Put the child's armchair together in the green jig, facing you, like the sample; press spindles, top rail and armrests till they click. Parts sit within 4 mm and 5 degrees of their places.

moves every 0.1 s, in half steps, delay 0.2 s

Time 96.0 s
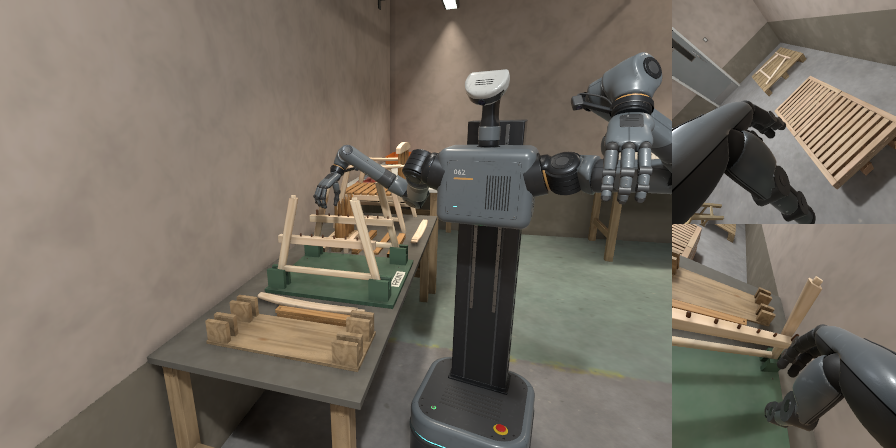C516 R490602668502600496420499439045t517516623i526578624m506577625r485577621e580592655 L624544427500600501549499587096t517513622i529394623m506393625r482393621e706548474

hold
R500500500500500500500
hold
Re486518491
Re471534481
Re463540476
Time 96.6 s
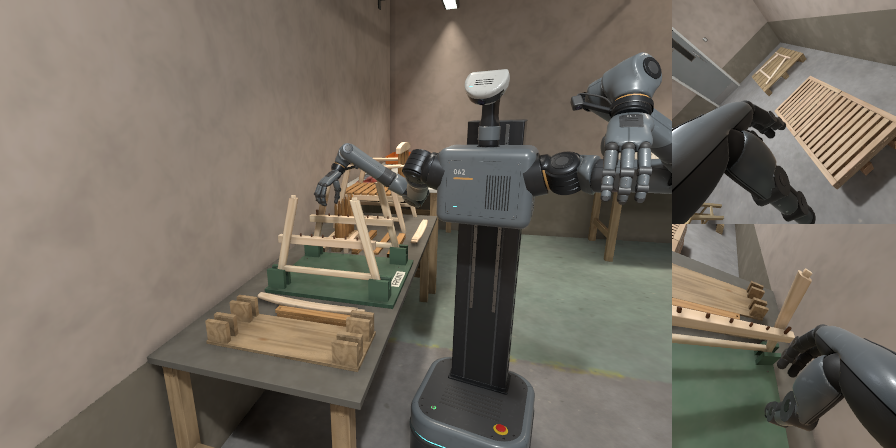C516 R490601671502600497418499443045t517516623i526578624m506577625r485577621e580591656 L624544427500600501549499587096t517513622i529394623m506393625r482393621e706548474

R500502500e464534477
Re479518488
hold
hold
B500500499
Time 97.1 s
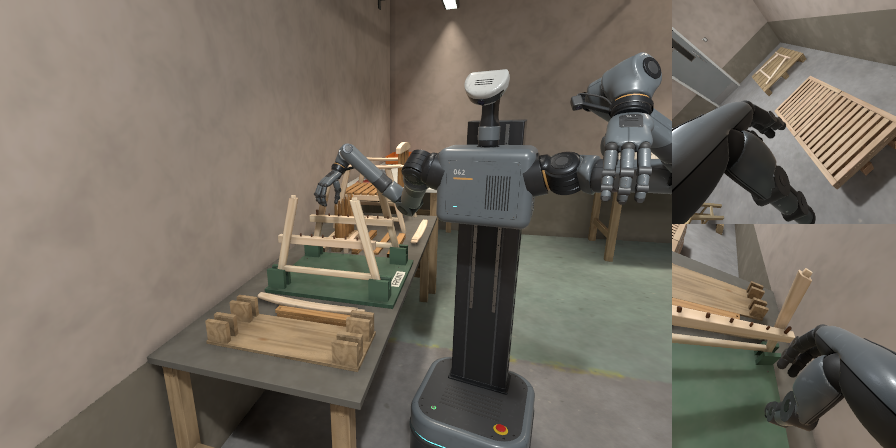C516 R490601670502600497418499443045t517516623i526578624m506577625r485577621e572599651 L624544427500600501549499587096t517513622i529394623m506393625r482393621e706548474

B500500490
B500500474
R502500501 L497500500 B500500459
R500500503 B500500455
B500500467
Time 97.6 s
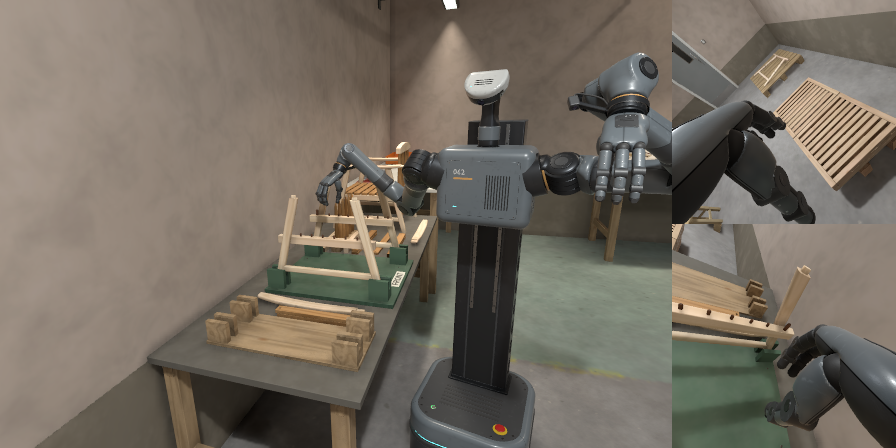C516 R493601674502600497417500445045t517516623i526578624m506577625r485577621e574599653 L620544427500600501552499586096t517513622i529394623m506393625r482393621e703548472

B500500486
R500498497 L504500498 B497500494
B491500486
B485500471
R505502507 B480501456
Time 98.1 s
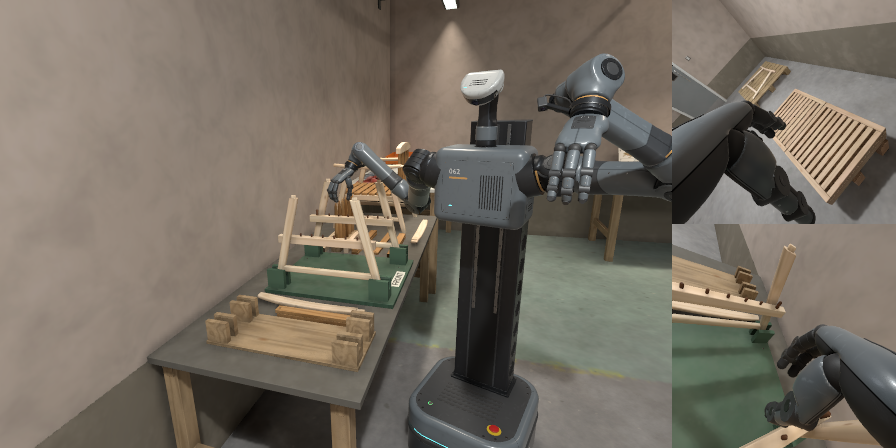C516 R504601688501600496411499454045t517516623i526578624m506577625r485577621e582599658 L604544429501600501560499580096t517513622i529394623m506393625r482393621e691548465

L499496507 B475501446
L497498503 B471502438
R502500501 B468502433
B465502427
R503500503 L502500501 B464503425
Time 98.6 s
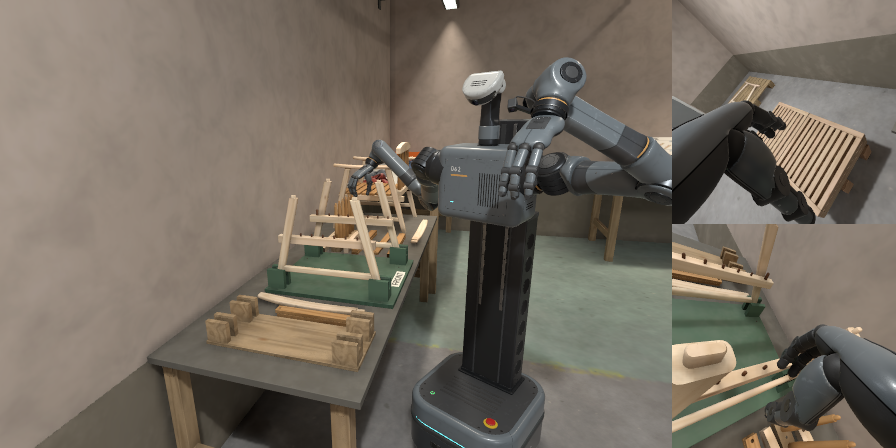C516 R531601715501600496405500469045t517516623i526578624m506577625r485577621e604599673 L587544444501600501573499569096t517513622i529394623m506393625r482393621e679548464

B463503423
R503498500500502500500 B464503424
B465502428
B467502432
B470502437
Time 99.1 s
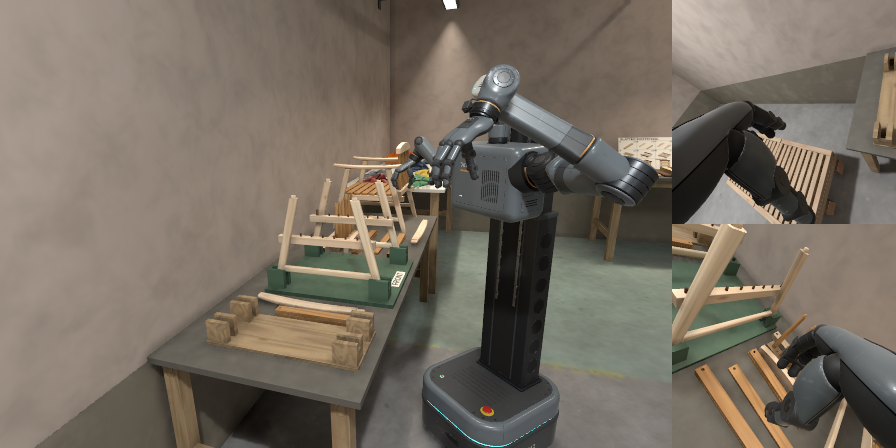C516 R588601751500600496400500498045t517516623i526578624m506577625r485577621e645599689 L563544474501600500589499545096t517513622i529394623m506393625r482393621e658548468

B474502444
R497500500 B478501454
R496500499 L500502497 B483501467
B489501478
R495498496 B495501488
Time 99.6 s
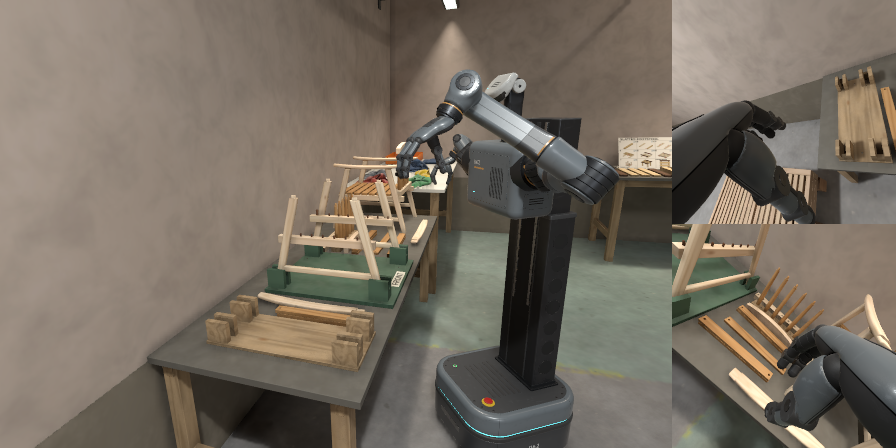C516 R638601766499600496402499521045t517516623i526578624m506577625r485577621e680599693 L552544502501600500597499524096t517513622i529394623m506393625r482393621e642548475

R494498498500498500500 L498502496
hold
L498500499
hold
hold
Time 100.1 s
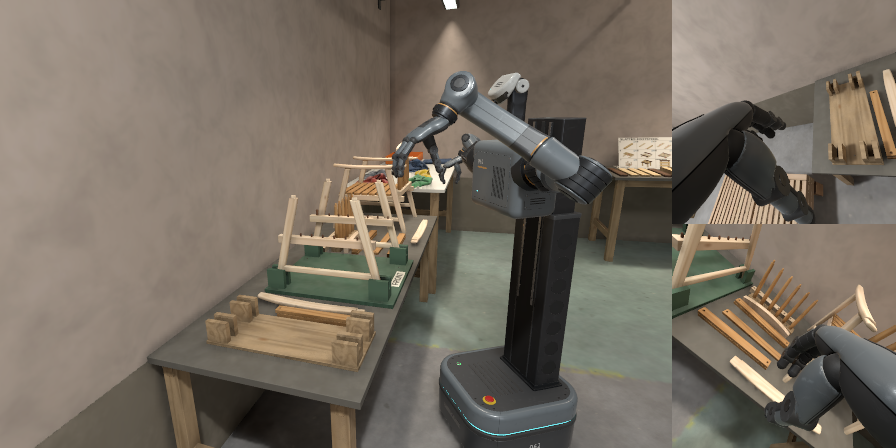C516 R647601767498600496403499524045t517516623i526578624m506577625r485577621e686599693 L551544507501600500598499520096t517513622i529394623m506393625r482393621e641548476

hold
hold
R488518495e510500488 B500500500
R478538489e515504476
R469556487500502500500e505518470
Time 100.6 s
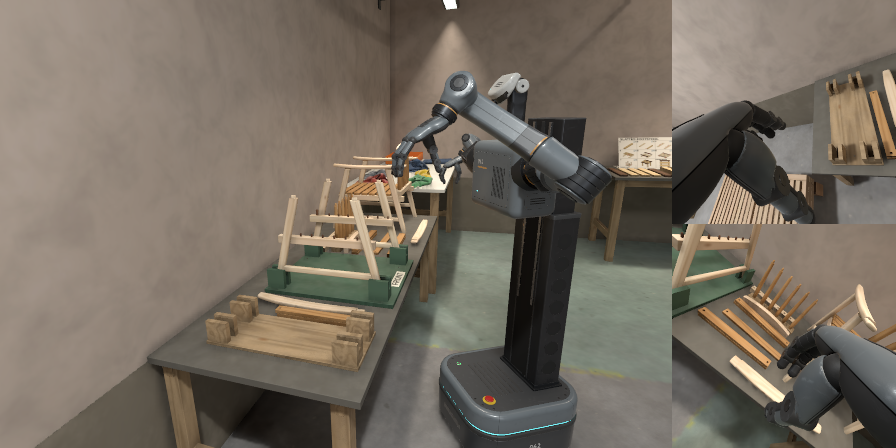C516 R647601767498600496403499524045t517516623i526578624m506577625r485577621e686599693 L551544507501600500598499520096t517513622i529394623m506393625r482393621e640548476

R460568485
R450578484500504500500
R445582485
R442582485501502498500
R441582487501502498500
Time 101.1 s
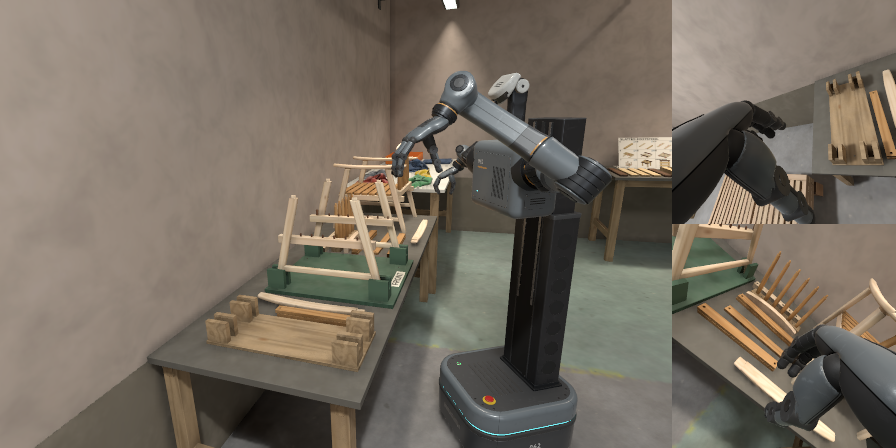C516 R638616764498600496403499526045t517516623i526578624m506577625r485577621e686604685 L551544507501600500598499520096t517513622i529394623m506393625r482393621e640548476

R438580490500504500500
R437578491
R431574494501502498500
R427572496501502498500
R423566501502504501500e452526498
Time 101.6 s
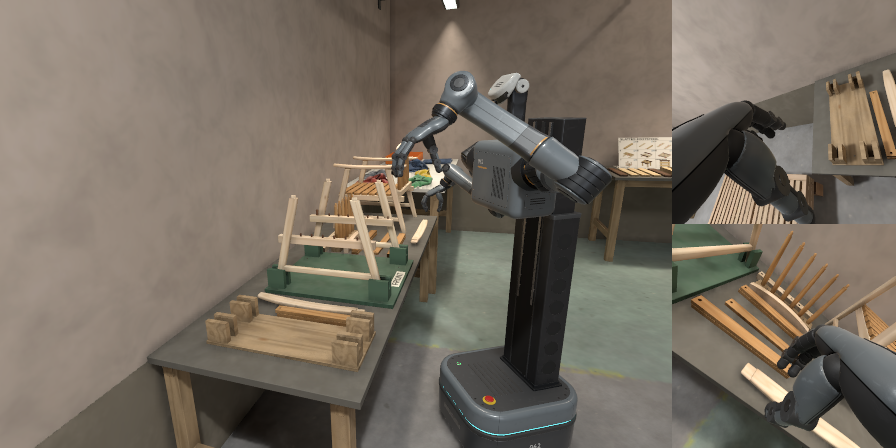C516 R621638760499600496404500528045t517516623i526578624m506577625r485577621e678613679 L551544507501600500598499520096t517513622i529394623m506393625r482393621e640548476

R419562503502504501500e446524502
R417556506501504498500e445520509
R414552509
R410546513
R409542518502504501500
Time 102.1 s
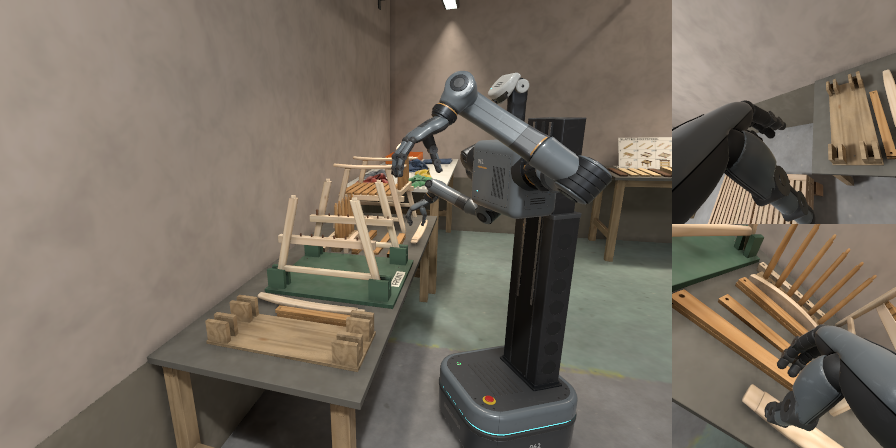C516 R600656760500600497405501531045t517516623i526578624m506577625r485577621e665619680 L551544507501600500598499520096t517513622i529394623m506393625r482393621e640548476

R407538521
R408536522501504498500
R411532524
R416528526
R428522523502502501500
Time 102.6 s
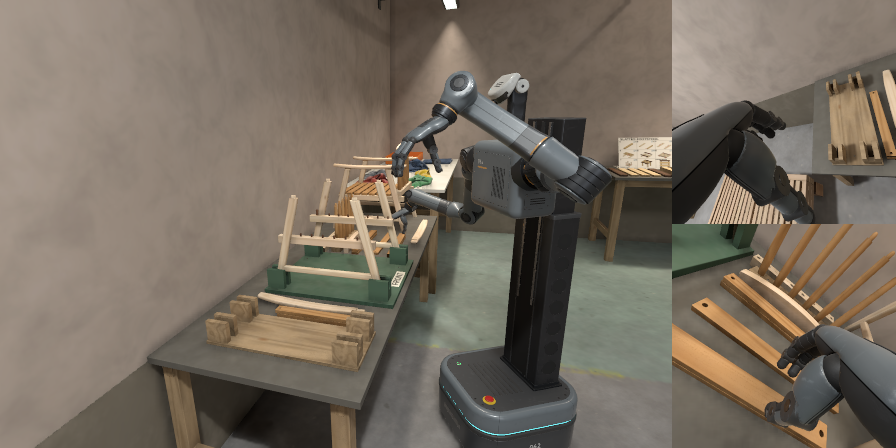C516 R575668765501600497406502533045t517516623i526578624m506577625r485577621e648621688 L551544507501600500598499520096t517513622i529394623m506393625r482393621e640548476

R443518518
R469510508
hold
hold
hold
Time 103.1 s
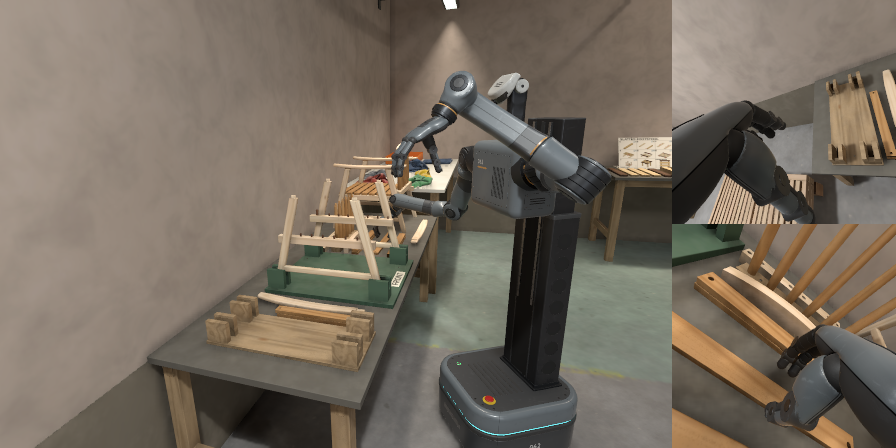C516 R558673770501600498406502534045t517516623i526578624m506577625r485577621e633617694 L551544507501600500598499520096t517513622i529394623m506393625r482393621e640548476

hold
hold
R499500502
R499502502
hold
hold
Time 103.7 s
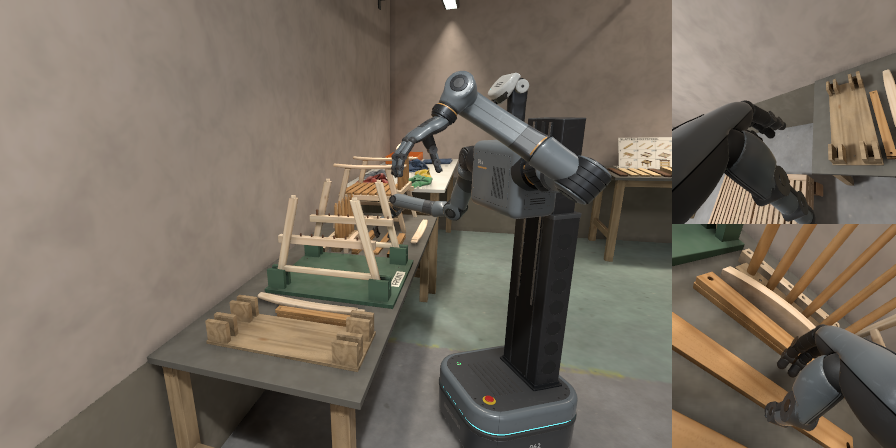C516 R559673770501600498406502535045t517516623i526578624m506577625r485577621e633617694 L551544507501600500598499520096t517513622i529394623m506393625r482393621e640548476

hold
R502516501501502498500
R502534501
R500542500
R500536500
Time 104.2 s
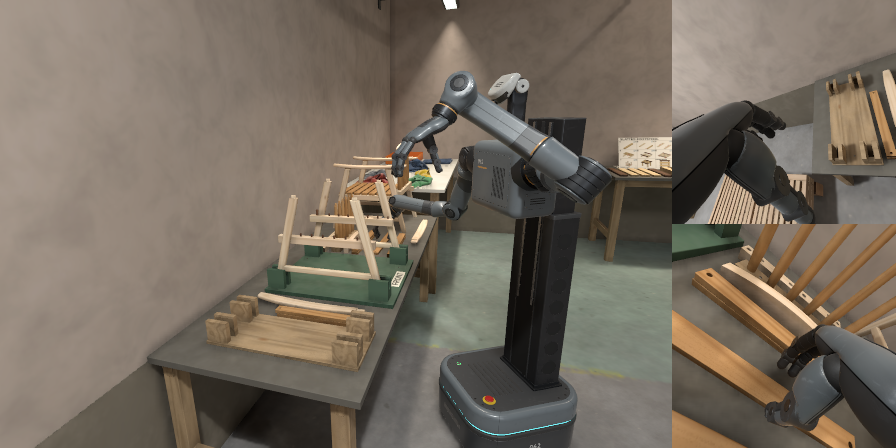C516 R559676770502600498406502535045t517516623i526578624m506577625r485577621e633617694 L551544507501600500598499520096t517513622i529394623m506393625r482393621e640548476

R500520500
R500506500
hold
hold
Rt500503500i500498500m500498500r500497500
Rt500505500i500496500m500495500r500495500
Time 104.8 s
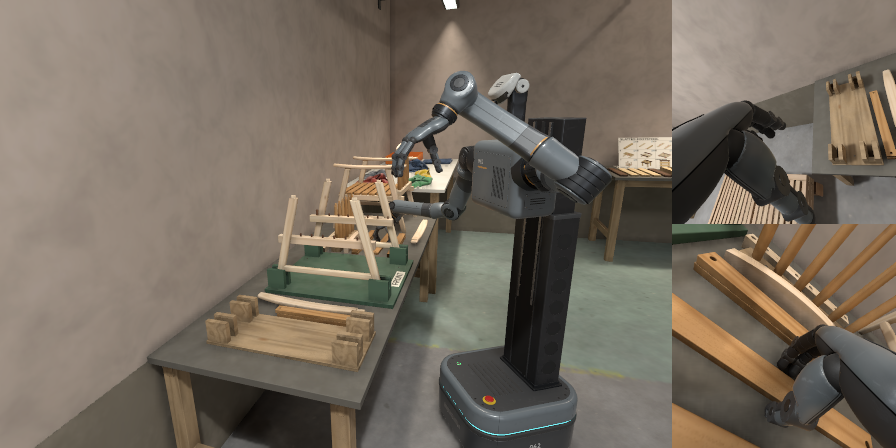C516 R559682770502600498406502535045t517516623i526578624m506577624r485577621e631617694 L551544507501600500598499520096t517513622i529394623m506393625r482393621e640548476

Rr500495500
Rt500504500i500496500m500495500r501494500
Rt500504500i500496500m500495500r501494500
Ri500496500m500495500r501494500
Rt500499500i500496500m500498500r500500499
Ri500496500m500501500
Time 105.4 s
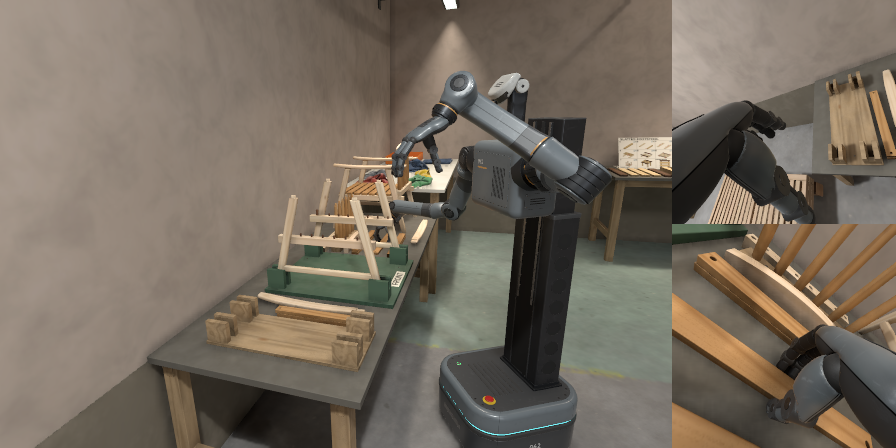C516 R559682770502600498406502535035t516520623i526573624m506571624r485571621e631617694 L551544507501600500598499520096t517513622i529394623m506393625r482393621e640548476

Ri500496500
Rt500503500i500501500m500499500
Rt501510498i500498499m500497499
Rt501516497i500495499m500495499r500499500
R500498500t502517497i499492499m500495499
R500478500t501515497i499491498m500494498
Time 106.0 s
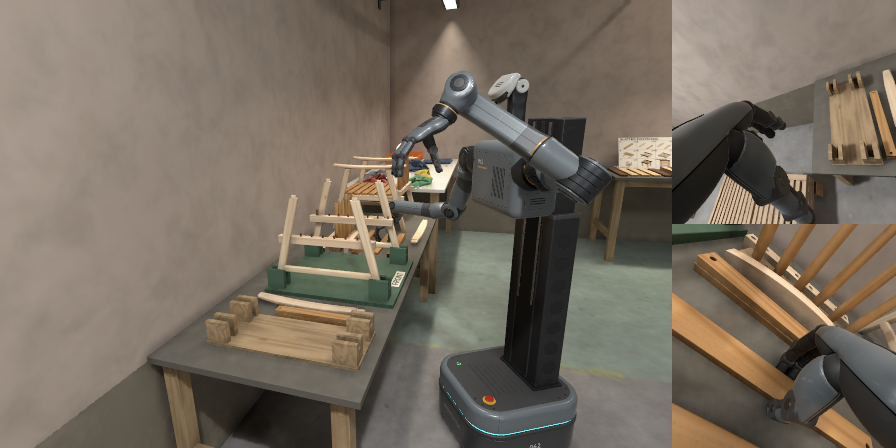C516 R559682770502600498406502535033t516520623i526570624m506570625r485570621e631617694 L551544507501600500598499520096t517513622i529394623m506393625r482393621e640548476

R496456499r500498500e502504494
R486438491m500493498
R474430481
R464420475
R456412471
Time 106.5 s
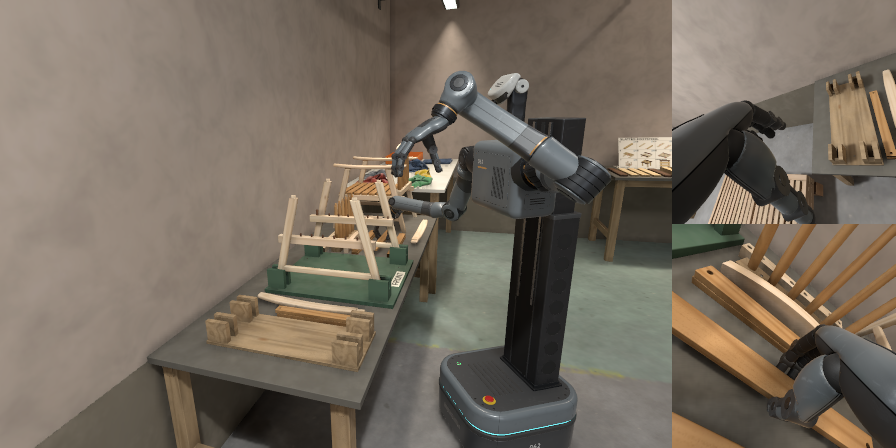C516 R557674770502600498406502535031t517522623i526569624m506570625r485570621e632618693 L551544507501600500598499520096t517513622i529394623m506393625r482393621e640548476

R456408468
R459406468
R462408465
R461406462
R468406460
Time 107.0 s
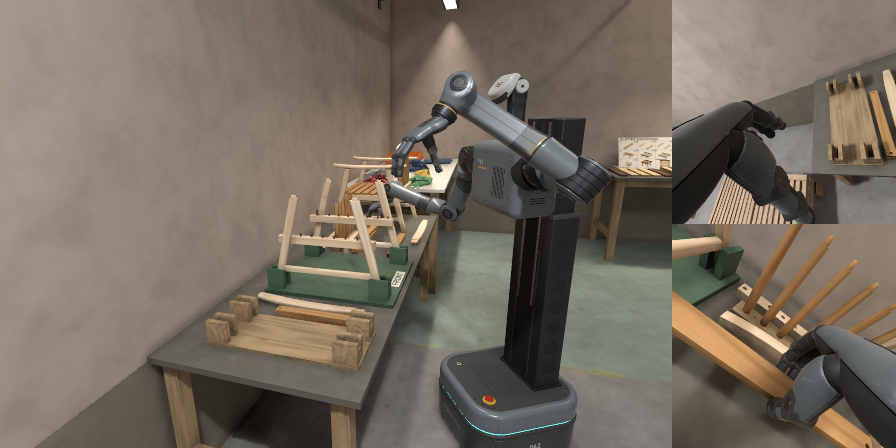C516 R547651762502600499407502535031t517522623i526569624m506569625r485570621e629618693 L551544507501600500598499520096t517513622i529394623m506393625r482393621e640548476

R474404460
R480406452e472492500
R484410445
R486420433500498500500
R484430423
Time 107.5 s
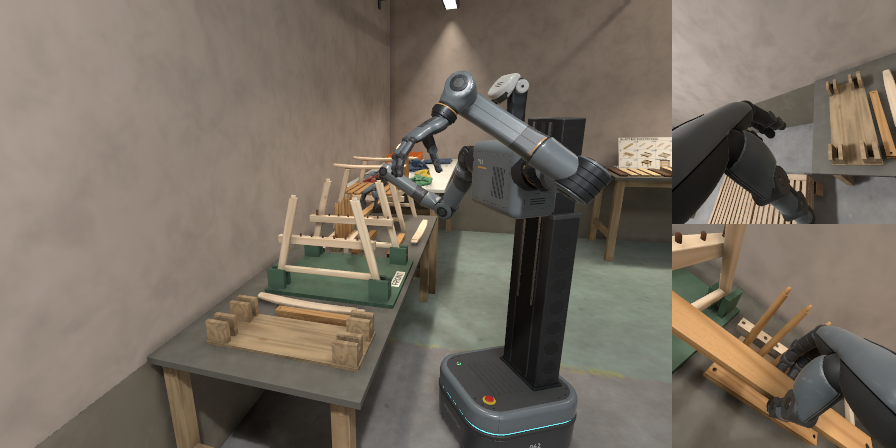C516 R539626751502600499407502536031t517522623i526569624m506569625r485570621e622616694 L551544507501600500598499520096t517513622i529394623m506393625r482393621e640548476

R477446415
R470458409
R464470404
R459476405
R455480404497498500500
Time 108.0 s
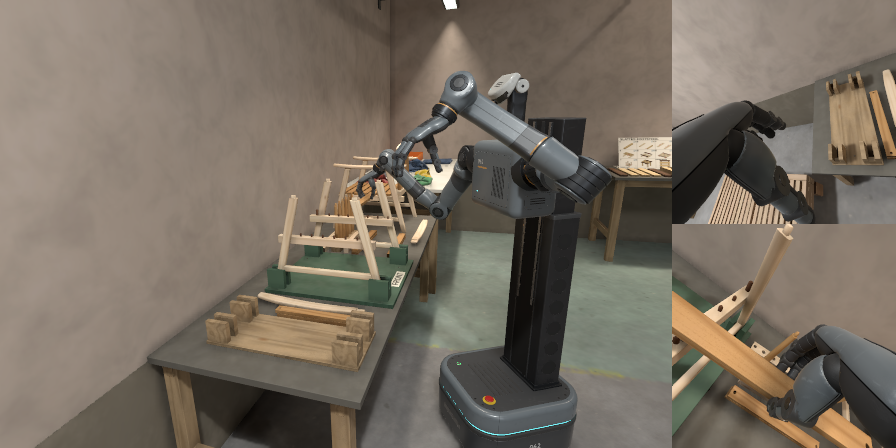C516 R533608730502600500406502535031t517522623i526569624m506569625r485570621e616616691 L551544507501600500598499520096t517513622i529394623m506393625r482393621e640548476

R451484406
R447490408
R444492411
R438494416
R432496419
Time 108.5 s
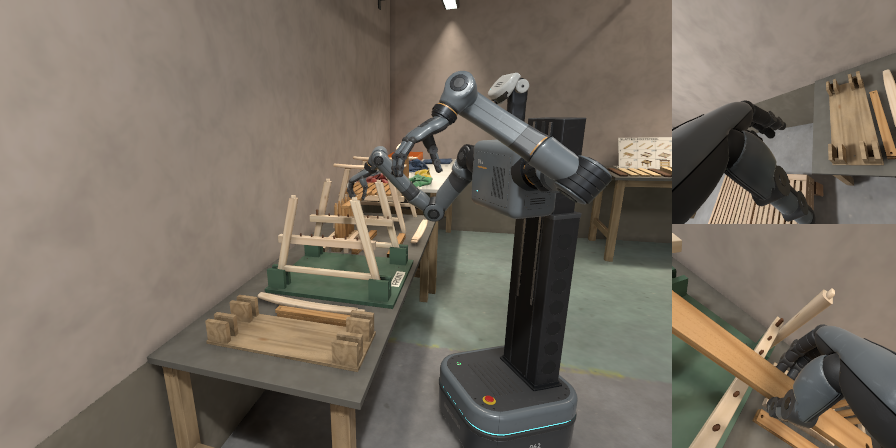C516 R520604704502600499406502534031t517522623i526569624m506569625r485570621e606615684 L551544507501600500598499520096t517513622i529394623m506393625r482393621e640548476

R424502425499498502500
R419508432
R414518443
R412526452
R413536460
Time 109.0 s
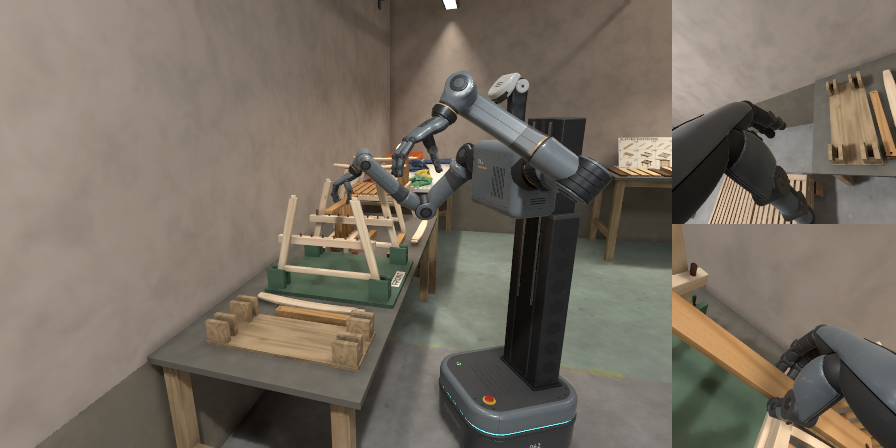C516 R501604684502600499406502534031t517522623i526569624m506569625r485570621e593610676 L551544507501600500598499520096t517513622i529394623m506393625r482393621e640548476

R418540467
R433540474
R447532482
R472518492
R492506501
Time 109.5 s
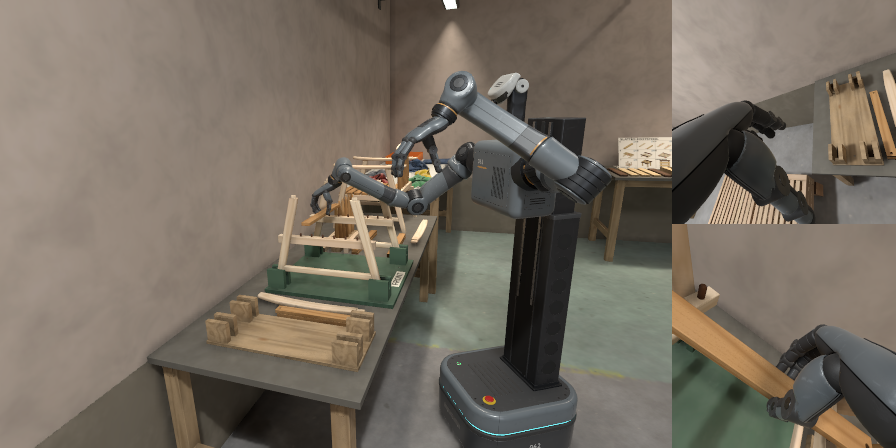C516 R479613673502600499406502534031t517522623i526569624m506569625r485570621e582602670 L551544507501600500598499520096t517513622i529394623m506393625r482393621e640548476

R500500503
hold
R500498500502500501500
R500500500
R499504502500498500500
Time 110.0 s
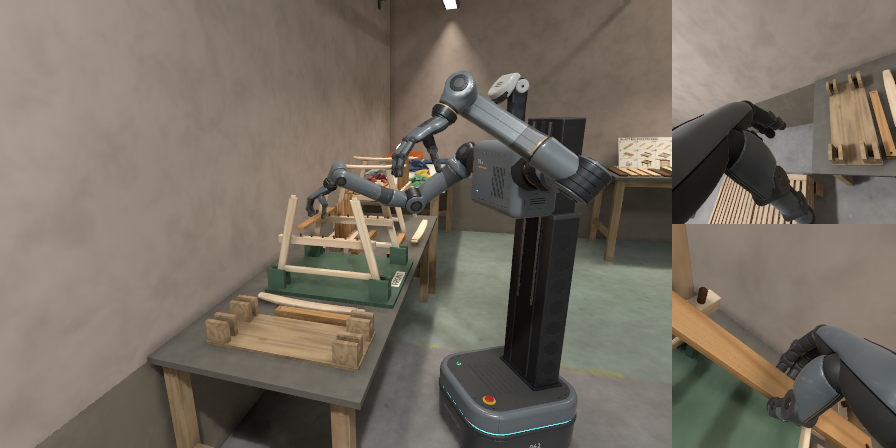C516 R475615672501600499406502534031t517522623i526569624m506569625r485570621e581601669 L551544507501600500598499520096t517513622i529394623m506393625r482393621e640548476

R496510502500496500500
R492516504501496498500m500494498r500498499
R492522504
R494522500
R498522499
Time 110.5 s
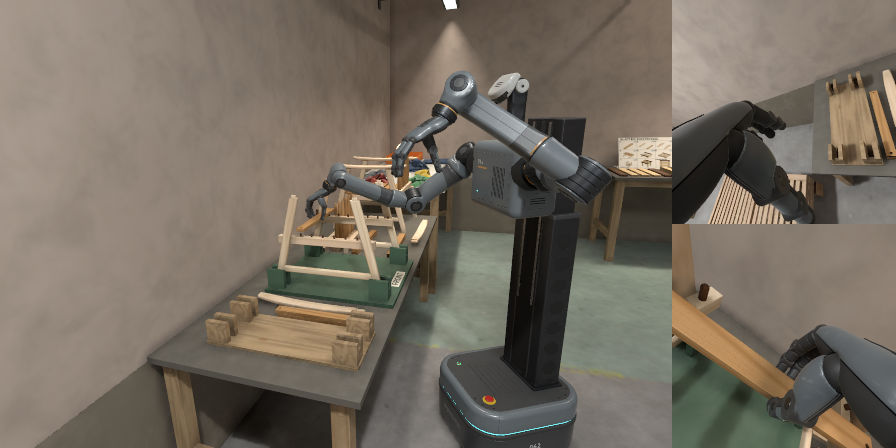C516 R474618672502600500405502532031t517522623i526569624m506569625r485570621e581601669 L551544507501600500598499520096t517513622i529394623m506393625r482393621e640548476

R500516500
hold
hold
hold
Rt501508499i500496499m500497499r500499500
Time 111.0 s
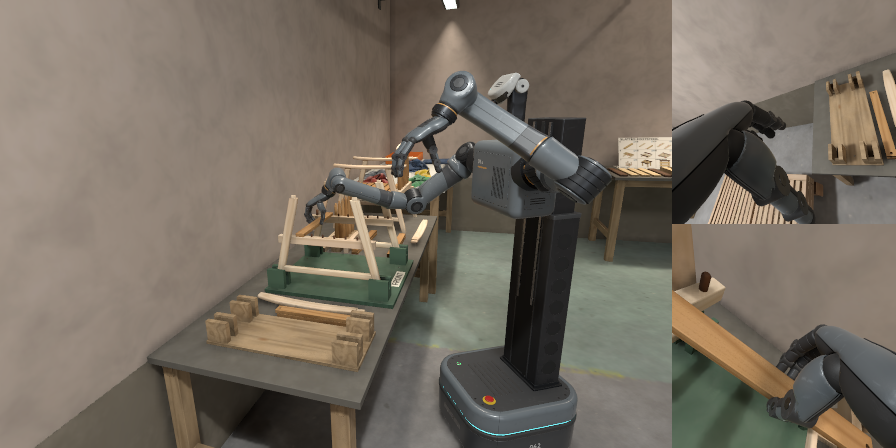C516 R473623673502600500405502532031t517522623i526569624m506569625r485569620e581601669 L551544507501600500598499520096t517513622i529394623m506393625r482393621e640548476

Rt501500500i500499500m500499500r500499500
Rt500499500i500501500m500501500r500501500
Rt500499500i500502500m500502500r500502500
Rt500499500i500503500m500503500r500503500
Rt500498500i500503500m500503500r500504500
Rt500495500i500505500m500506500r499506500
Rt500496500i500505500
Rt500498500m500504500
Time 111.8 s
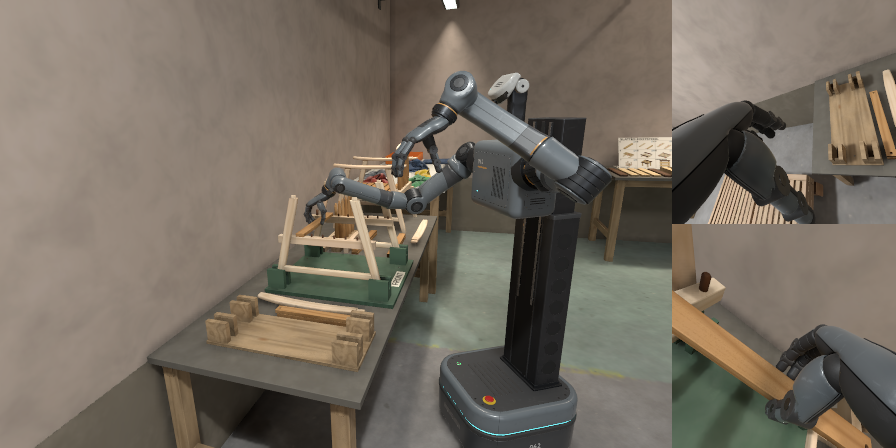C516 R473622673502600500405502532038t517518624i526573624m506573625r485573620e581601669 L551544507501600500598499520096t517513622i529394623m506393625r482393621e640548476

hold
hold
hold
R500488500
R500470500
R506458505
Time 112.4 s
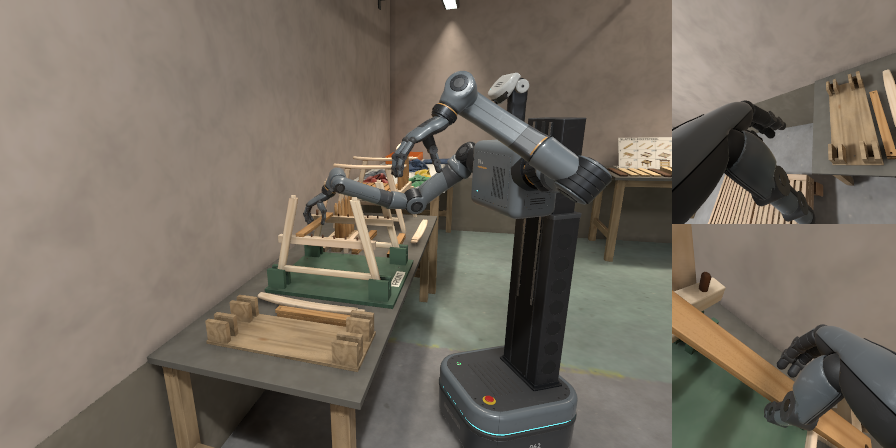C516 R473622673502600500405502532045t517515624i526577624m506577625r485577620e581601669 L551544507501600500598499520096t517513622i529394623m506393625r482393621e640548476

R519460511
R536466523
R554468535
R568466547
R578464553
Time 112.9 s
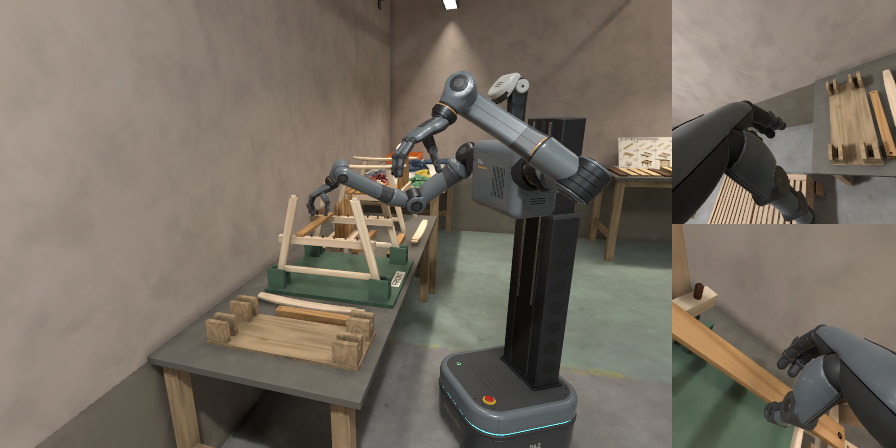C516 R479613676502600500405501532045t517515624i526577624m506577625r485577620e582602670 L551544507501600500598499520096t517513622i529394623m506393625r482393621e640548476

R584464558
R589466562
R589472562
R588476564
R588480566
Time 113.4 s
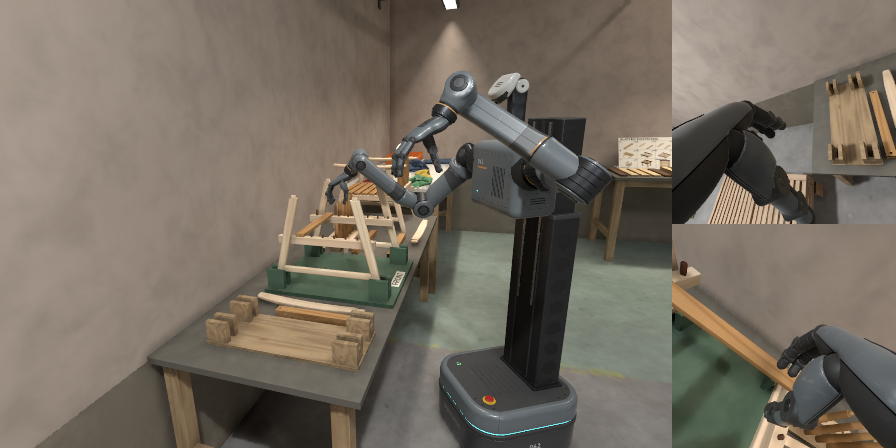C516 R501603691501600500405501532045t517515624i526577624m506578625r485577620e592609679 L551544507501600500598499520096t517513622i529394623m506393625r482393621e640548476

R589488568
R587500571
R583512573
R577528573
R571544573
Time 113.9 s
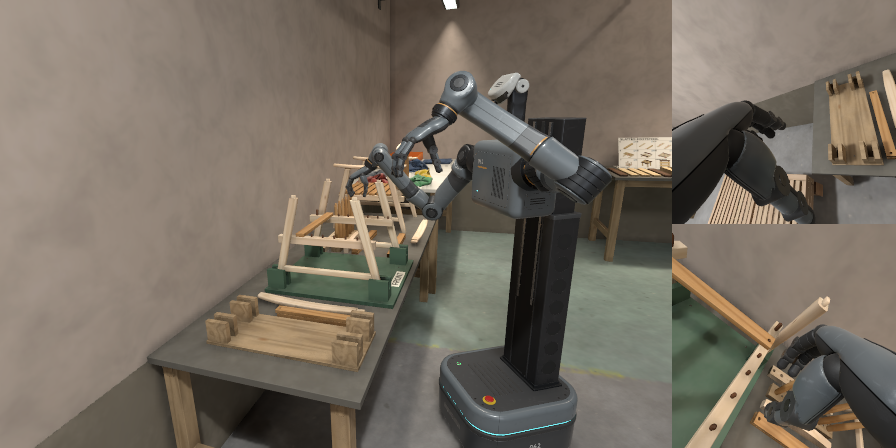C516 R524601709501600500405501531045t517515624i526577624m506578625r485577620e606614686 L551544507501600500598499520096t517513622i529394623m506393625r482393621e640548476

R564558567
R559568563
R557576556
R557582551
R556584545
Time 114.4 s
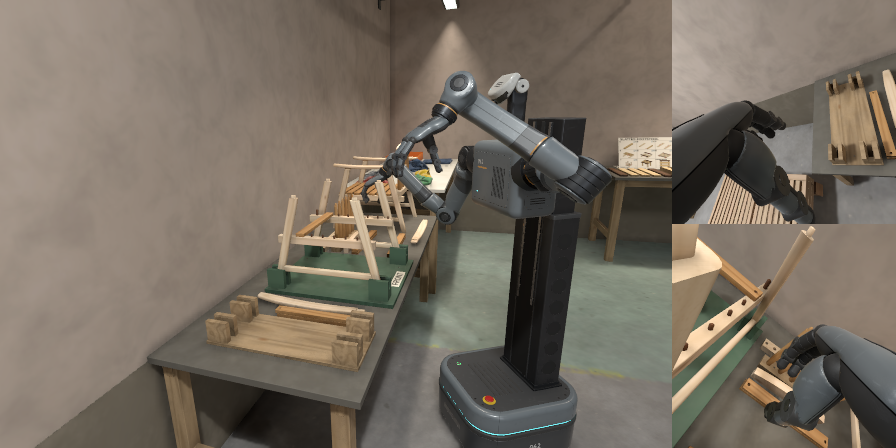C516 R542615727502600499405502531045t517515624i526577624m506578625r485577620e623620687 L551544507501600500598499520096t517513622i529394623m506393625r482393621e640548476

R558586543
R556586539
R555588541
R553590542
R552590541e555496497
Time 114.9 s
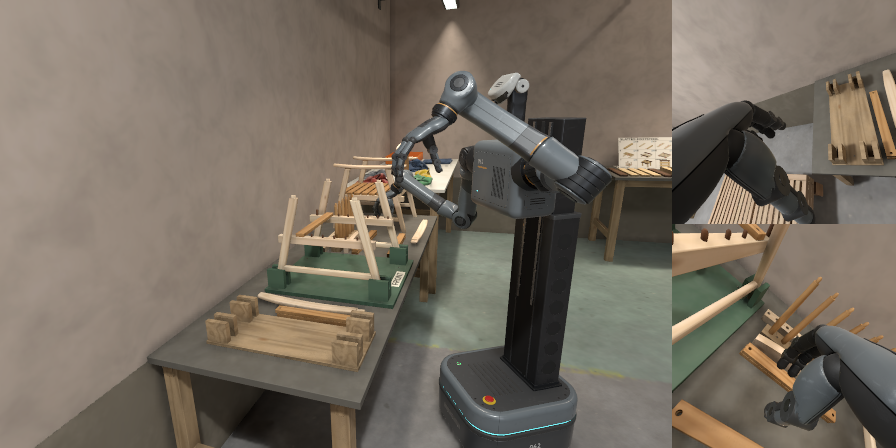C516 R557638739502600498405502531045t517515624i526577624m506578625r485577620e640624681 L551544507501600500598499520096t517513622i529394623m506393625r482393621e640548476

R549590541e558490509
R546588539e542490506
R541580535
R532566530502502501500
R523546519
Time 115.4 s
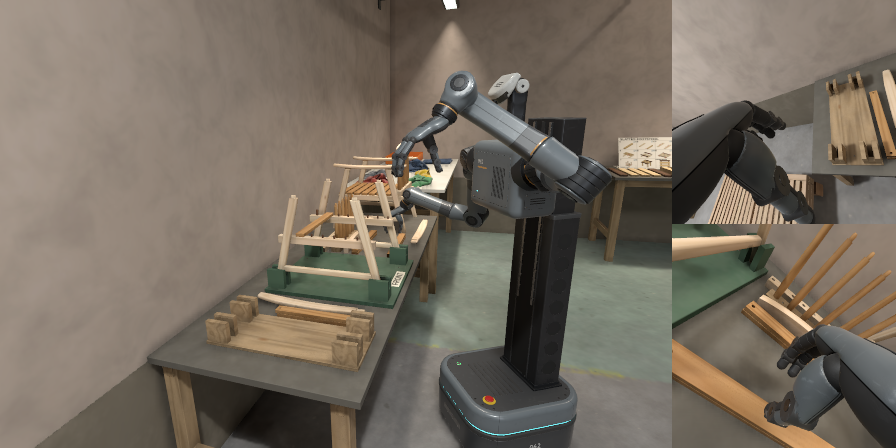C516 R571663749502600498405502531045t517515624i526577624m506578625r485577620e653623681 L551544507501600500598499520096t517513622i529394623m506393625r482393621e640548476

R509520508
R502504501500500500500
hold
hold
hold
R500516500
